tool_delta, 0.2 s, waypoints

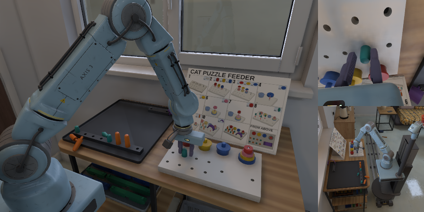R 70 485 612, 0 100 1, -90 -1 43, 30. Base. Camera 532, -1 44 90, 100 3 0

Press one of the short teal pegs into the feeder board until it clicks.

R500505478500500500500 B500500500
